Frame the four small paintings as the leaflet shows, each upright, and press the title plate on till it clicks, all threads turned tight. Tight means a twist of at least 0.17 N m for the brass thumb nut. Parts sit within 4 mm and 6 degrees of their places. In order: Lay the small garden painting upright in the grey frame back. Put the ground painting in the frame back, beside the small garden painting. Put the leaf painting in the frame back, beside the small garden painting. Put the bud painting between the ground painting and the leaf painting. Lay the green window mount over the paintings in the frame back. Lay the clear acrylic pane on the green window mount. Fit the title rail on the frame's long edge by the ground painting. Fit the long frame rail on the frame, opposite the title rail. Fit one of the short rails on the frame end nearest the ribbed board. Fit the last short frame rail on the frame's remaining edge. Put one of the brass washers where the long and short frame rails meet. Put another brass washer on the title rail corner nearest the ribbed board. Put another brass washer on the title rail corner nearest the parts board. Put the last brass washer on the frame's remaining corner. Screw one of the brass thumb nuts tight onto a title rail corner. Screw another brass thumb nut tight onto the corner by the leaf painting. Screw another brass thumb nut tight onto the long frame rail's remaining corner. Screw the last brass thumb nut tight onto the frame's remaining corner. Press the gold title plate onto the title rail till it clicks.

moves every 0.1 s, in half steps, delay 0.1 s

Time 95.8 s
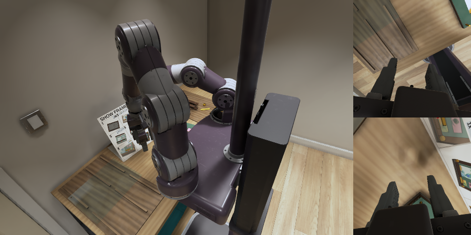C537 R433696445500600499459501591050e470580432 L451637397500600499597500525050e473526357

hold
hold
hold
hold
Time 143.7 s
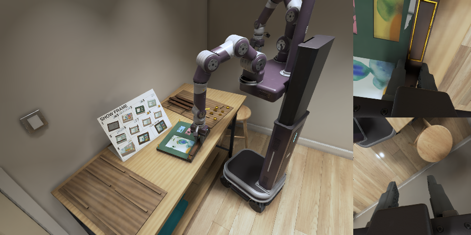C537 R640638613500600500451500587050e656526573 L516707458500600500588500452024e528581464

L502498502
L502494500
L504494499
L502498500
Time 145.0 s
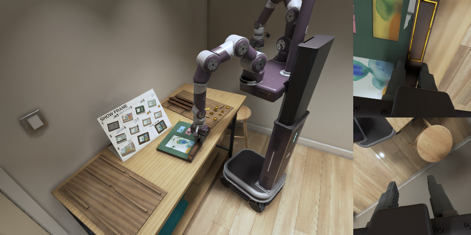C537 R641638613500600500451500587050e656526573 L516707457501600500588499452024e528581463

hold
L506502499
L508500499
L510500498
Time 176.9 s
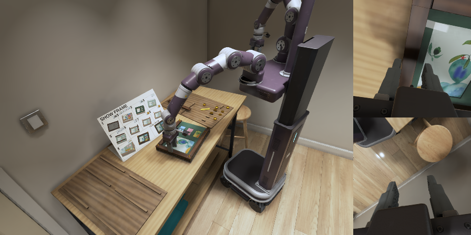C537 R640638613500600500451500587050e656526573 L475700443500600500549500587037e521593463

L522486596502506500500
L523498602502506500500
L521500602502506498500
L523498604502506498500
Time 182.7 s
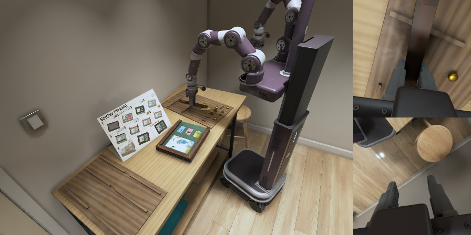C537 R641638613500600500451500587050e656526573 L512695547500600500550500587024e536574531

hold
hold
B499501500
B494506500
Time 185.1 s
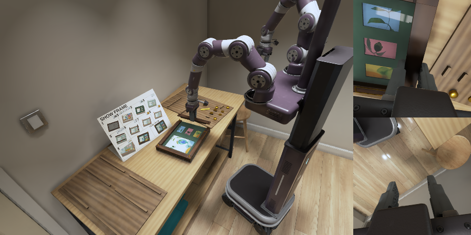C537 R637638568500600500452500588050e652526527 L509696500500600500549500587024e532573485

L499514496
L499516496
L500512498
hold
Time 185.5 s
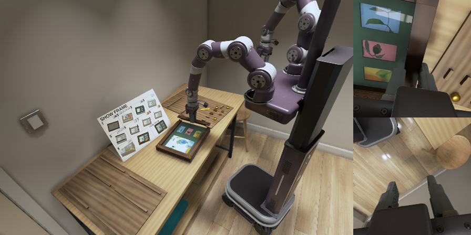C537 R637638567500600500452500588050e652526527 L509699500500600500549500587024e531576485

hold
L502498498
L502498498502500500500
hold
hold
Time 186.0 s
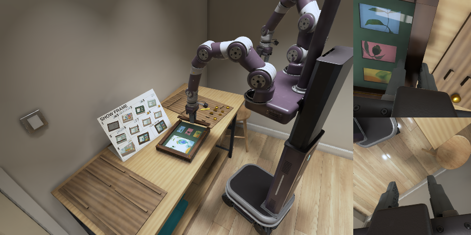C537 R637638568500600500452500588050e652526527 L509699500500600500549500587024e531577485

hold
L502504498
L502508498
L502508498
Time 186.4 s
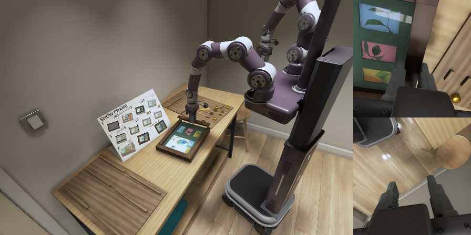C537 R637638568500600500452500588050e652526527 L509700500500600500549499587024e531577485

L502508498498500502500
L502510498
L502510500
L502508500
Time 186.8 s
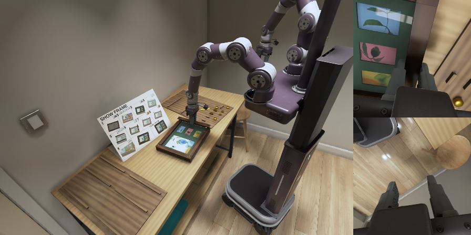C537 R637638568500600500452500588050e652526527 L509702500500600500549501587024e530579486

L502508500
L502496500
hold
hold
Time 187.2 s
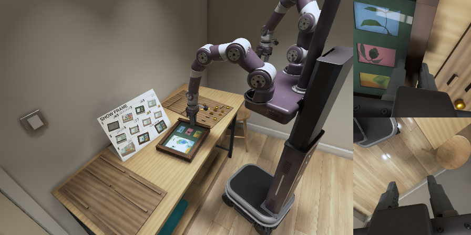C537 R636638568500600500452500588050e652526527 L509704500500600500549501587024e530580486

hold
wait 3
L502500498
L502502498
L500502500
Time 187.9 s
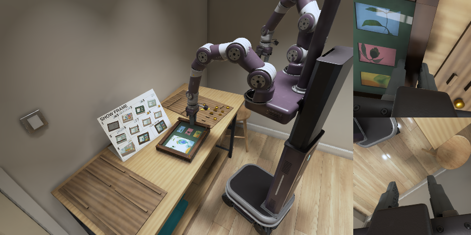C537 R637638568500600500452500588050e652526527 L509703500499600500549501587024e530580486

hold
hold
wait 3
L502500500
L502506500
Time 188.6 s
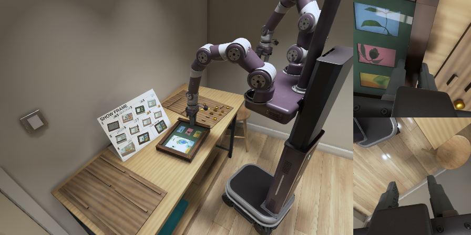C537 R637638568500600500452500588050e652526527 L509704500500600500549501587024e530581486

L502510500
L502510500
L502508500
L502508500
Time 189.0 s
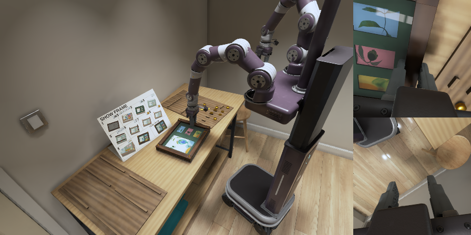C537 R637638568500600500452500588050e652526527 L509706500500600500549501587024e530583486

L502508502
hold
L502498500
hold
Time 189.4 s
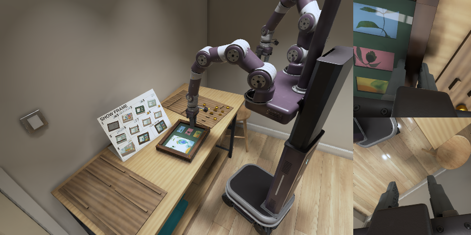C537 R637638567500600500452500588050e652526527 L509707500500600500549501587024e529584487

hold
hold
hold
hold
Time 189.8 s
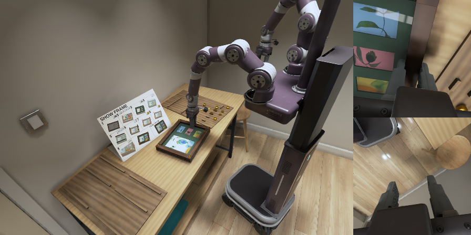C537 R637638568500600500452500588050e652526527 L509707500500600499549501587024e530584487

L502498500500500500512
hold
hold
L502498500
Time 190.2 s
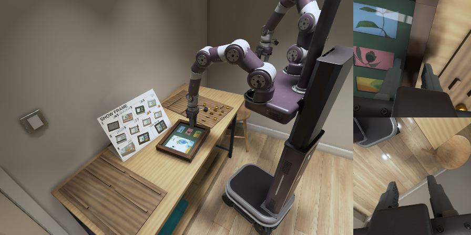C537 R637638568500600500452500588050e652526527 L509707500500600499549501587036e530584487

L502494500
L502478500
L505460503
L517448515500506500500
L534448533500512500500
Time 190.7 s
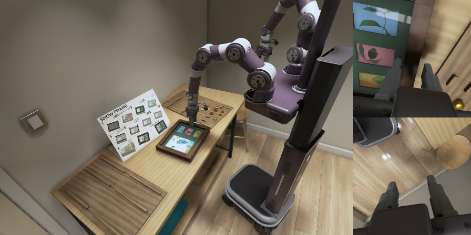C537 R637638568500600500452500588050e652526527 L509703500500600500549501587036e531579486

L551468552500520498500
L563490565500524498500
L566500568500526500500
L566500570502526500500
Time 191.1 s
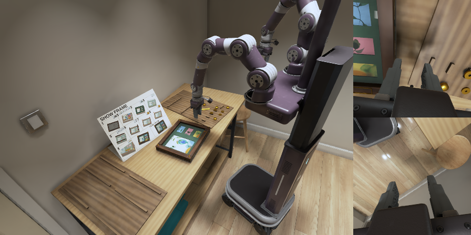C537 R637638568500600500452500588050e652526527 L519695511500600499561501580036e539573493

L568500570502526498500
L566498568500526498500
L561498565502526500500
L556504558502522500500
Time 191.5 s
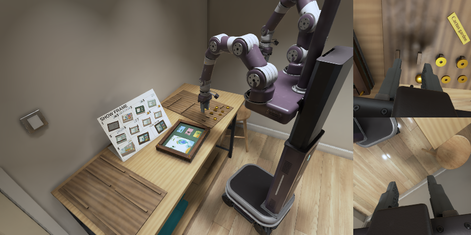C537 R637638568500600500452500588050e652526527 L533695526499600499575501566036e550574503

L546512545502518498500
L534518533502514498500
L517520517
L507518505
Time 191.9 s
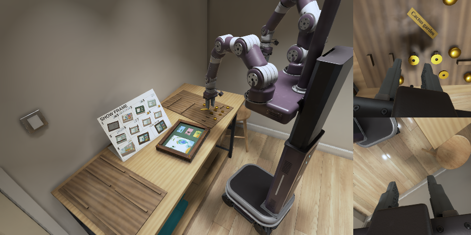C537 R637638568500600500452500588050e652526527 L542697536500600500583501556036e557578509

hold
L502502498
hold
hold
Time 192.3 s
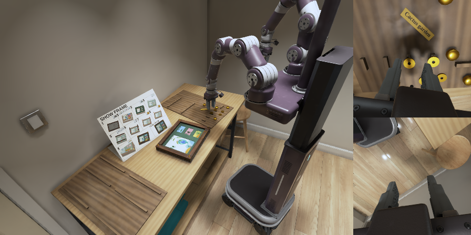C537 R637638568500600500452500588050e652526527 L544701538500600500584500555036e558580510

L500498498
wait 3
L504510489
L507524481
L505532481
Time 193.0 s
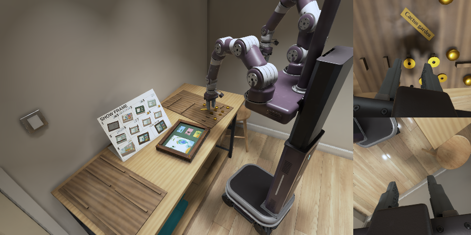C537 R637638568500600500452500588050e652526527 L544702537500600500584500555036e557581510

L502534489
L501528496
L502520498
L502510498
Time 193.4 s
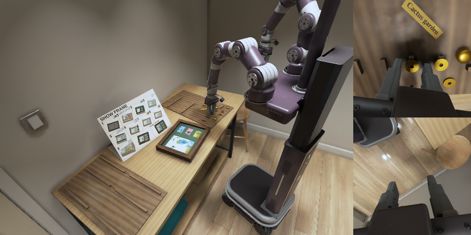C537 R637638568500600500452500588050e652526527 L545709535500600500584500555036e557586511

L500502498
hold
hold
L502498498500500500481
hold
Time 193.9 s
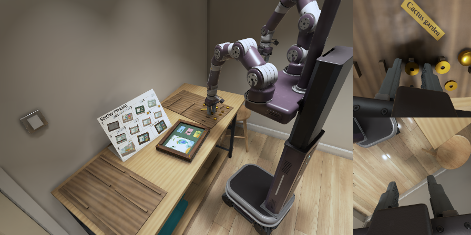C537 R637638568500600500452500588050e652526527 L545710535500600500584500555036e557588511

hold
hold
L500496498
L500480498500500500493
L498460498500500500504
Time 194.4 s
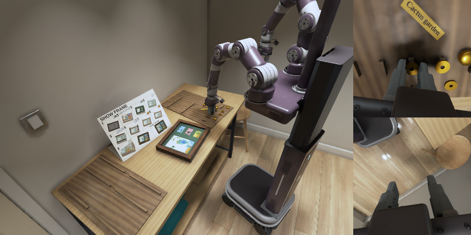C537 R637638568500600500452500588050e652526527 L545710535500600500584500555022e557588511

L489438496500498500500
L476430490500496500500
L446450479498488500500
L418476469498480500500
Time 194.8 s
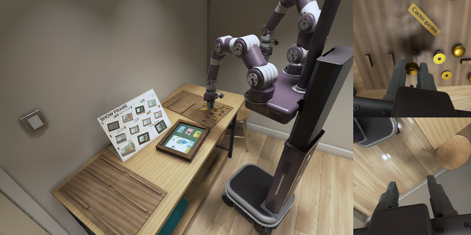C537 R637638568500600500452500588050e652526527 L542698534500600501583500556022e556577508

L405492467498478500500
L401500466500478500500
L401500466500478502500
L403498465498480502500
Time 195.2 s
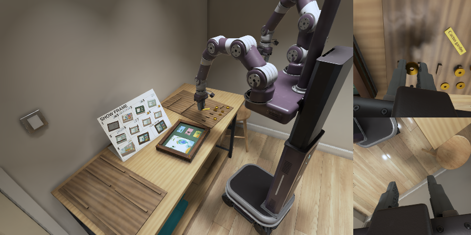C537 R637638568500600500452500588050e652526527 L523695528501600500573499568022e544576501

L403498465498478502500
L405498467500478502500
L408498469500480502500
L414500470500480502500
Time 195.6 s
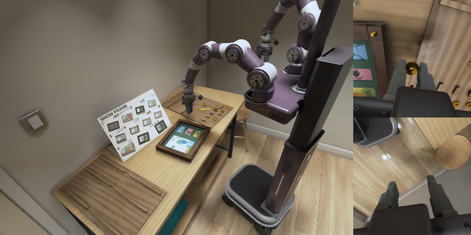C537 R637638568500600500452500588050e652526527 L502695521500600500562500579022e533581494

L427502474500482502500
L442504479500486502500
L463508486500492500500
L480512491500496500500
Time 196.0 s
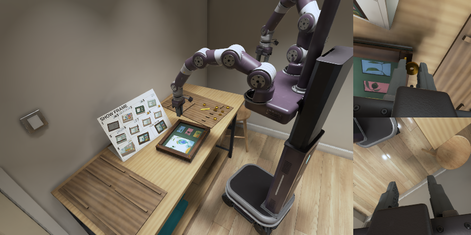C537 R636638568500600500452500588050e652526527 L487696516500600500552500586022e525587489

L493508495
L500502498
hold
hold
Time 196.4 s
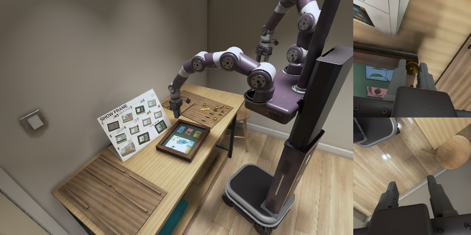C537 R637638568500600500452500588050e652526527 L483698514500600500549500587022e524590488

hold
L504500497
L508502497
L509502494
L509504494
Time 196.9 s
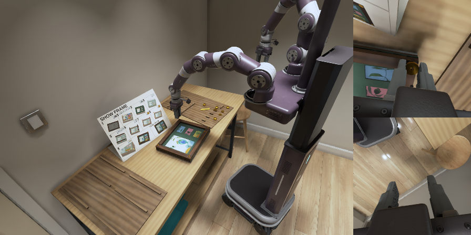C537 R637638568500600500452500588050e652526527 L483699514500600500549500587022e524590488

L509504494
L511504494
L509506494
L506508497
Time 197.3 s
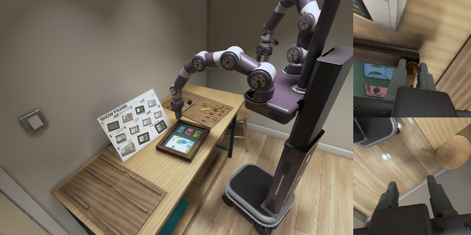C537 R637638568500600500452500588050e652526527 L485700513500600500549500587022e524590488

L504508497
L504508497
L504508497
L502510500
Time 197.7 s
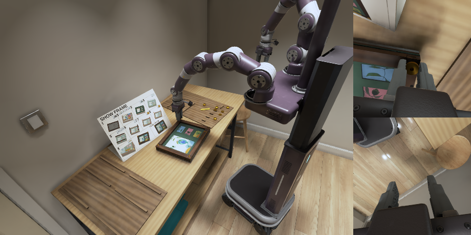C537 R637638568500600500452500588050e652526527 L486702513500600500549500587022e524591488

L502510500
L502508500
L502508498
hold
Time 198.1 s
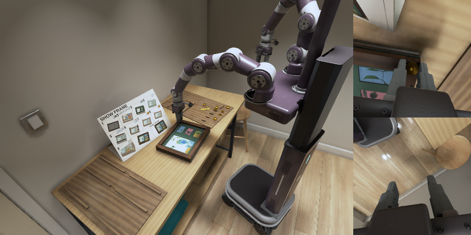C537 R637638568500600500452500588050e652526527 L486704513500600500549500587022e524593488

L502498500
hold
hold
L502498498
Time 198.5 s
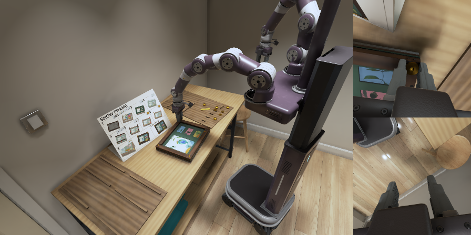C537 R636638568500600500452500588050e652526527 L486704513500600500549500587022e524593488

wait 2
L500498500500500500514
hold
L502498498
hold
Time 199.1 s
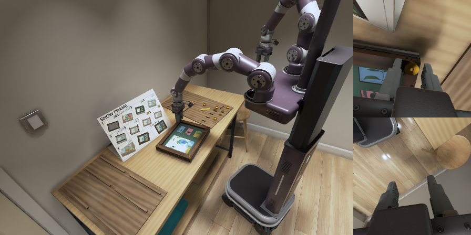C537 R637638568500600500452500588050e652526527 L486704513500600500549500587036e524594488

hold
L502482500
L504464499
L523452506500506500500
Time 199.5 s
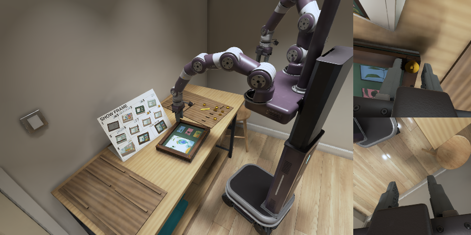C537 R636638568500600500452500588050e652526527 L486702513500600500549500587036e524592488

L547450515498516500500
L569464525498524500500
L588486532500530500500
L597496535500534500500
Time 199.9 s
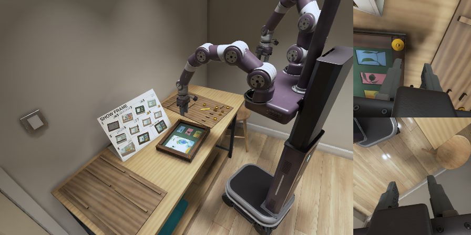C537 R637638567500600500452500588050e652526527 L497694517499600500561501580036e529581491

L597498535500536498500
L597500535500534498500
L597500533500534498500
L597500533500534498500
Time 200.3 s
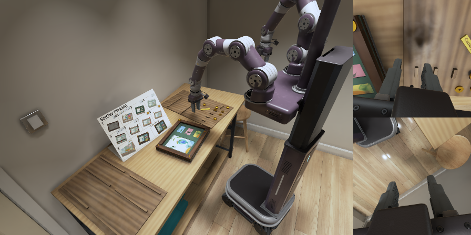C537 R637638568500600500452500588050e652526527 L516694524499600499577501564036e540575498

L597500535502534498500
L599498534502534498500
L599498534500534500500
L597500535500534500500
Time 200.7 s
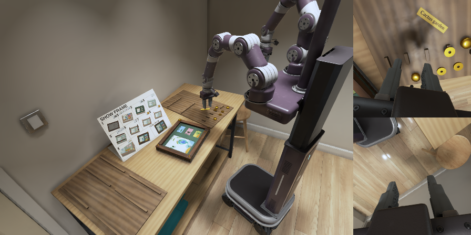C537 R637638568500600500452500588050e652526527 L539693532499600500592501539036e553573505

L597500535502534498500
L592502531502534498500
L586508530500532498500
L564524522500522498500
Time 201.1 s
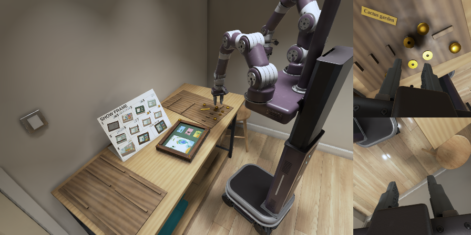C537 R637638568500600500452500588050e652526527 L557694539499600500599501517036e567573511

L538538512502514498500
L517538507
L504530501
L500516498
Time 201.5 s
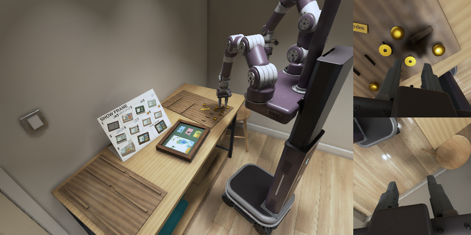C537 R637638568500600500452500588050e652526527 L567702543500600500600500505036e573579515

hold
hold
hold
hold
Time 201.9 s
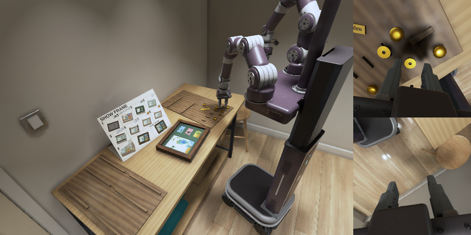C537 R637638568500600500452500588050e652526527 L567703543500600500600500505036e573581515

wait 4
L499498496
hold
hold
L500512490
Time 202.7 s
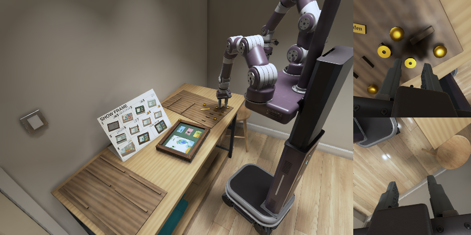C537 R637638568500600500452500588050e652526527 L567703543500600500600500505036e573581515

L499526482
L499532484
L498534490
L499530494
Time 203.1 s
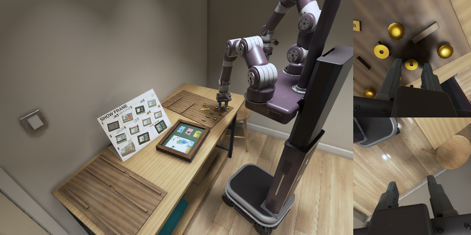C537 R637638568500600500452500588050e652526527 L567709540500600500600500505036e573585516

L500520498
L502510498
hold
hold
hold
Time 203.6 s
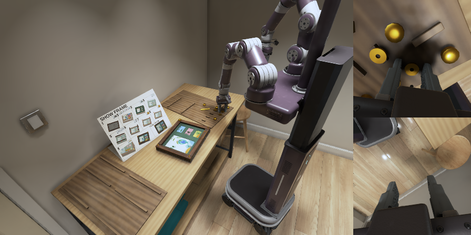C537 R637638568500600500452500588050e652526527 L567713540500600500600500505035e572589516

L502502498500500500482
hold
hold
hold
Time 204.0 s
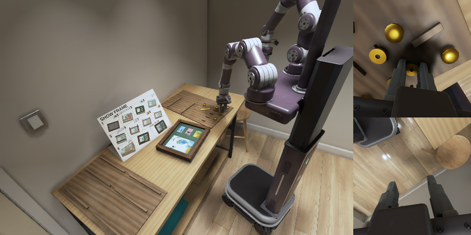C537 R637638568500600500452500588050e652526527 L567713540500600500600500505022e572590516

L499490496
L499472496500500500493
L499446496
L499424492500500500504
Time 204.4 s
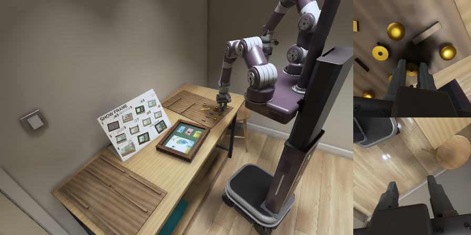C537 R637638568500600500452500588050e652526527 L566709540500600500600500505022e572587516

L486428474500496500500
L467450445498490500500
L451472423498486500500
L445490414498484500500
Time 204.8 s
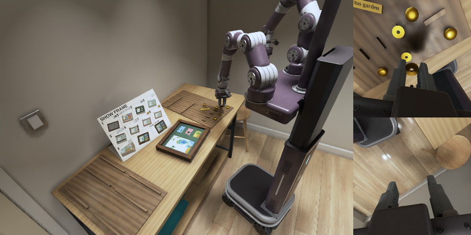C537 R637638568500600500452500588050e652526527 L562696532500600501599500510022e570573511

L445498410498482500500
L445500410498482500500
L445498410498484500500
L445498410498484500500
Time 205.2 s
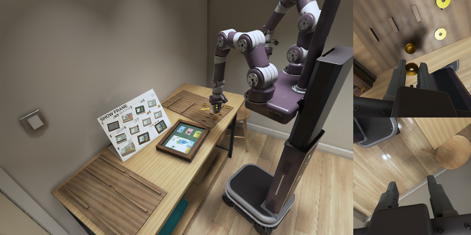C537 R637638568500600500452500588050e652526527 L550695513500600500597500523022e558569502

Re500498500 L443500412500482500500e448498433
L445500412500482500500e451500427
Re498498502 L445498412500484500500e464500417
L443496412500484500500e468502414
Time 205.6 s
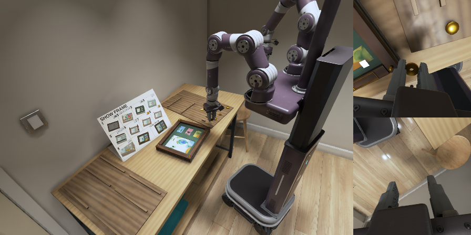C537 R637638568500600500452500588050e652526527 L538695493500600500594500535022e545568490

L441496412498484500500e464500419
L441496414498482500500e467502420
L441496412498482500500e472502417
L441496412498484500500e474504419
